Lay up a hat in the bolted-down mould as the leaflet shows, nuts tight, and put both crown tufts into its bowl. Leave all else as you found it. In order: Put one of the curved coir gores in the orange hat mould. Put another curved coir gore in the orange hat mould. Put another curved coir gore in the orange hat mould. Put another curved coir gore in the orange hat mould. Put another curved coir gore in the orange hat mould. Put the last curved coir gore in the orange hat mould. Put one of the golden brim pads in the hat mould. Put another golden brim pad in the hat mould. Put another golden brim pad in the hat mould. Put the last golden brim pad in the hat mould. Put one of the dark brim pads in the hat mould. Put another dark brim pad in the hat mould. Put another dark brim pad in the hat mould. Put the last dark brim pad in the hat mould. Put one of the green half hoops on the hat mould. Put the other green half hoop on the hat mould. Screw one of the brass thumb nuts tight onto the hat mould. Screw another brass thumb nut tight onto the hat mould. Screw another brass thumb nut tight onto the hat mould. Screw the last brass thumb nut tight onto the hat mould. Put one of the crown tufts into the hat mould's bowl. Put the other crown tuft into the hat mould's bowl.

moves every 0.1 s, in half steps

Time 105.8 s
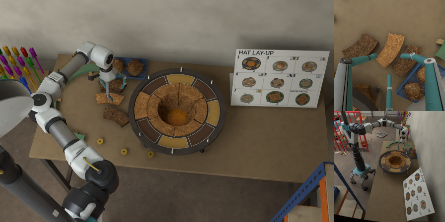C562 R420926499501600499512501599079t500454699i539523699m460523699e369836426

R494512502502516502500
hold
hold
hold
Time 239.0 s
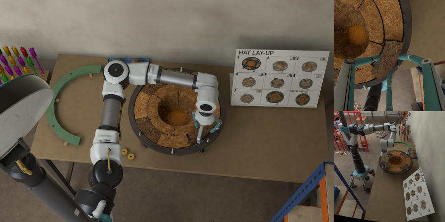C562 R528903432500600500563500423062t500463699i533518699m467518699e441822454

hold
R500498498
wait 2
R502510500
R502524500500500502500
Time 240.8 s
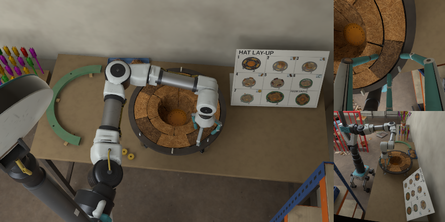C562 R528908433500600500563500423078t500455699i540522699m460523700e442823454

Rt500498500m494504500
Rm498501500
R498486498500498500500t500505500i496498500m504498500
R494464498500496500500
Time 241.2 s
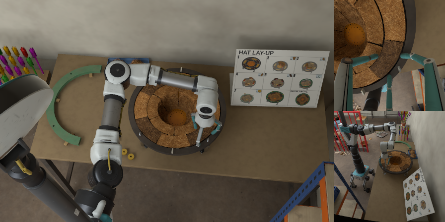C562 R528908433500600500564500423077t500457699i538522700m459524699e442823454

R470452506500482500500i495498500m504498500
R435456519500462500500m504497500
R396468533500440500500i499500500m501500500
R369474543500424498500t500505499i495497499m505497499
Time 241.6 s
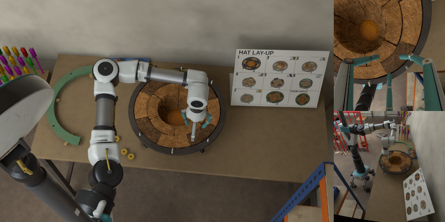C562 R516901437500600500580500440070t500459699i535521700m463522699e432819453

R355478546500416498500t500501500i500499500m502499500e347450468
R351480548500412498500i501500500m502499500
R349484548498412500500
R350490550498410500500t500499500
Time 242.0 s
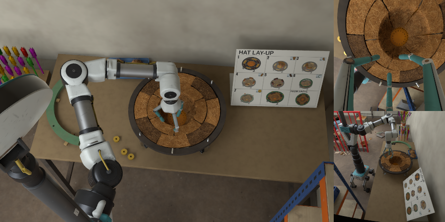C562 R490898445501600500599499488067t500460699i535520699m465520699e404811446

R350496550498410500500
R350500550498410500500
R351504548498412500500
R351510548498412500500e395490416
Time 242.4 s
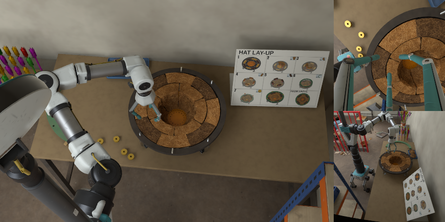C562 R464899454502600500591498540068t500460699i535520699m465520699e380808432

R351516548498412500500
R352520550498412500500
R352524550498412500500
R352526550498412500500
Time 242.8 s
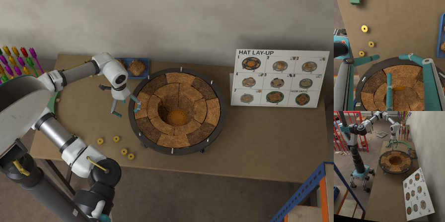C562 R439903463503600499559499581068t500460699i535520699m465520699e364808417

R352528550498412502500e449516440
R353528548498412502500e457512445
R353528548498412502500e466514455
R353528548498412500500e469522460
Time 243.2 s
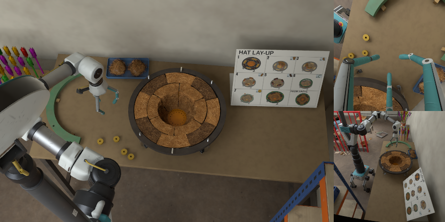C562 R413908471503600499510500600068t500460699i535520699m465520699e356810406

R352528550498412500500e476524472
R352528550498412500500e480530480
R353528548498412500500e487528491
R351528548498412500500
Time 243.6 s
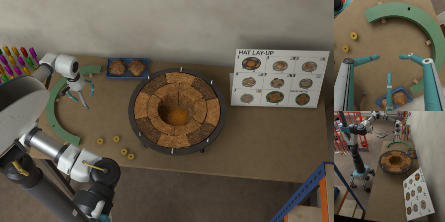C562 R387913480505600499459503591068t500460699i535520699m465520699e351815400

R353528548498412500500
R353528548496412502500
R353528548496412502500e508540529
R357528548496414502500e515542541
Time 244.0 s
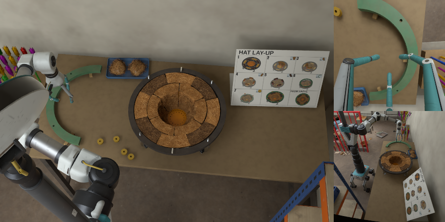C562 R362919488505600498418505558068t500460699i535520699m465521699e351821401

R369524543498422502500
R389520537498432502500
R418514527500450502500
R449508514500468502500
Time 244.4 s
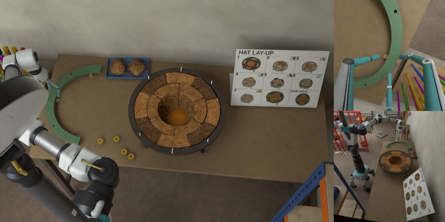C562 R344923495506600499403506523068t500460699i535520699m465521699e353828407

R470502506500482502500
R482498503500488502500
R488498503
R494498500500496500500
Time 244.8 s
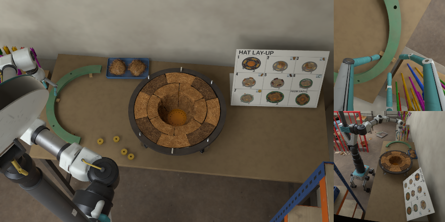C562 R340923496505600499401505516068t500460699i535520699m465521699e354830409

R500498498
hold
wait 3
R504496496
hold
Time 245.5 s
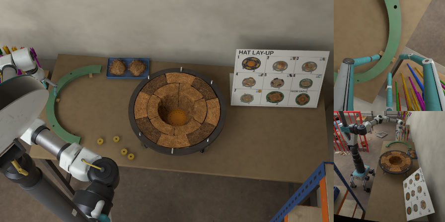C562 R340923496505600499401506516068t500460699i535520699m465521699e354830409

hold
R502496496
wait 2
R502516496
R502532496
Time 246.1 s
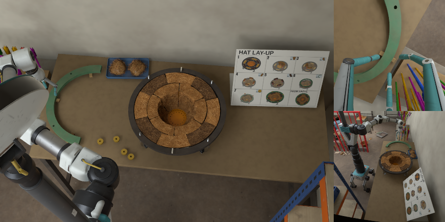C562 R340924496505600499401505516068t500460699i535520699m465521699e354830409

R502542496
R500536498502500502500e507526513
R500530496e507520513
R502524496
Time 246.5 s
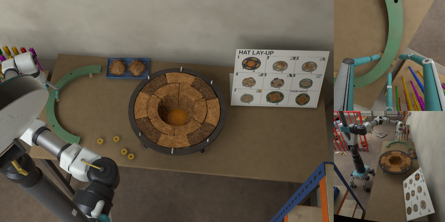C562 R340931496505600499401505516068t500460699i535520699m465521699e354834410

hold
R502506498
hold
Rt500503500i498499500m502499500
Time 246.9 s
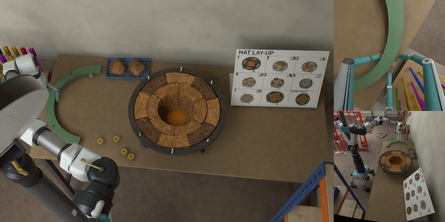C562 R340933496505600500401505516068t500460699i535520699m465521699e354835410

Rt500508500i493496500m507496500
Rt500512500i490494500m510494500
Rt500512500i490494500m510494500
Rt500497500i490494500m510494500
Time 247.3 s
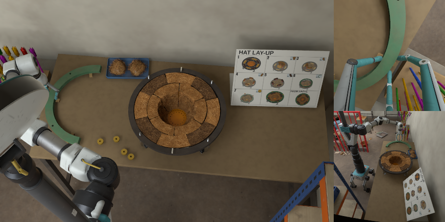C562 R340933496505600500401505516048t500470700i526515700m474516699e354835410

Rt500505498i493495498m506495498
Rt500520494i481488493m518488493
Rt500535489i472482487m527482487
R502496496t500535489i472479487m528479487
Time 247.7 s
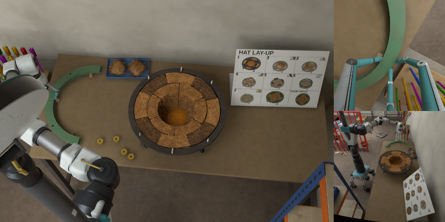C562 R340933496505600500401505516033t500470698i514514697m486514696e354835410

Rt500537488i478475489m522475489
Rt500534489i486473491m516474491
Ri488473491m512473491
Ri489472491m511473491
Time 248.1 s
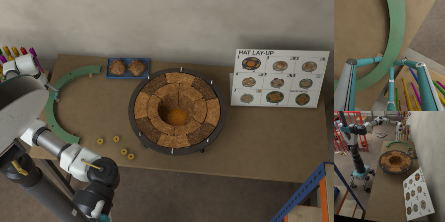C562 R340933496505600500401505516028t500470698i509513696m491513696e354835410

Ri490472491m510473492
hold
R502484496t500537488i492472492m509473492
R502464496i493472492m508473492
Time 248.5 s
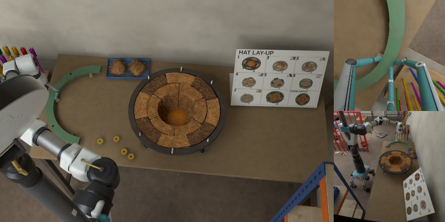C562 R340933496505600500401505516028t500468699i509512696m490512696e354835410

R514444495500504500500i494472492m506473492
R533434491500514500500i495472493m505473493
R563426487502528500500
R593420482502540500500i496473493m503473493e499436484
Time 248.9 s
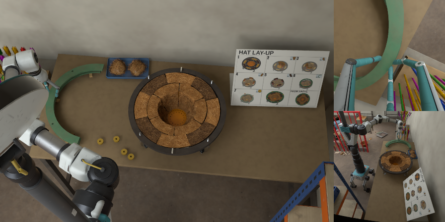C562 R344923495504600500403504523028t500467699i510510696m490510696e353828407

R612416477502550502500
R624414476502554502500
R626414476502558500500
R626414476500558500500e516444503
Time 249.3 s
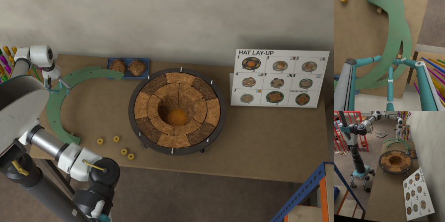C562 R364909492503600500414502551028t500467699i510510696m490510696e353815403

R626416476500558500500e521446508
R630418475500556500500e525450516
R632424475500556500500e528456520
R632428475500556500500
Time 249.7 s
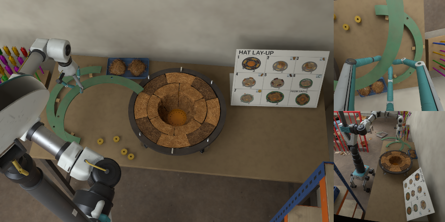C562 R386896489502600500436501577028t500467699i510510696m490510696e356805404

R634436475500558500500
R636442475500558502500
R638448475500558502500e544474545
R640454473500556502500t500540486i497474494m503474494e550472548
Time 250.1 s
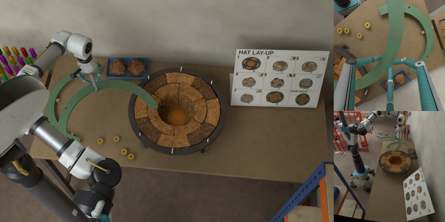C562 R409886485500600500466500594028t500467699i510510696m490510696e362799408

R642460472498556500500e555478554
R644468472498556500500e559484559
R646474472498556500500
R648478472500556500500
